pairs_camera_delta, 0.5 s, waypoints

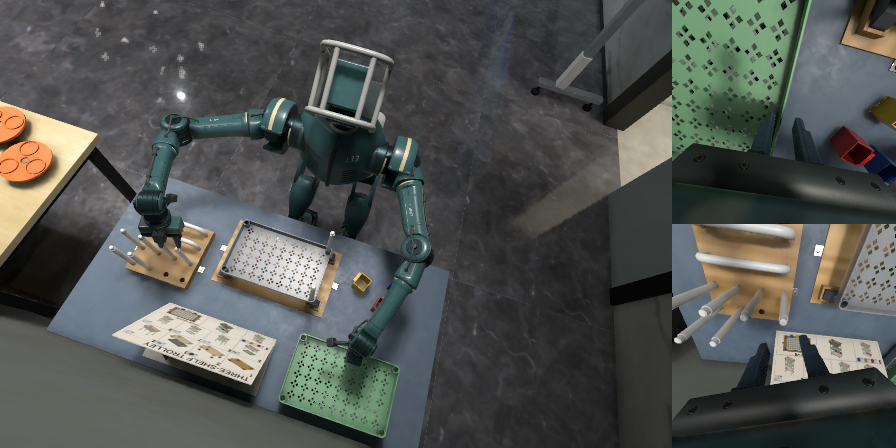R -528 63 1082, -15 58 80, 99 3 16, 42. L 55 416 1137, -11 40 91, 31 -86 42, 26. Base. Camera 1949, 10 -41 -91

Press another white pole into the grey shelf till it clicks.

R: position x=-143 y=+25 z=+10 rotation rx=-6.9 ry=+10.2 rz=+15.5 | L: position x=+0 y=+0 z=+0
